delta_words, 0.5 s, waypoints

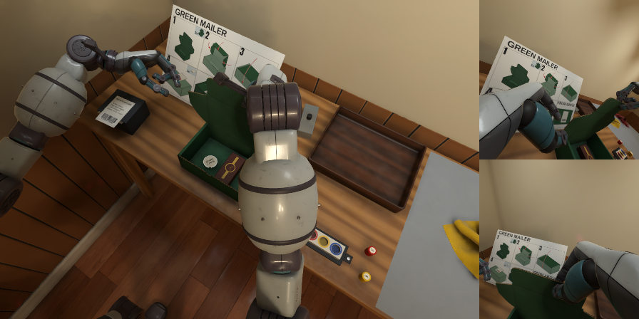R 43 544 475, -31 90 30, 54 -10 84, 0, tips 21 46 154, 25 67 156, 8 54 93. L -194 647 610, 68 42 -60, -66 0 -75, 12, tips 22 -36 152, 23 -82 154, 9 -55 92. Camera 832, 3 87 49, 100 -3 0

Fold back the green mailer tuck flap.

R up 1 tipaway 0t502518493i503481492m500499495 L near 1 tipaway 0 open 4t500503501i500498501m500500501
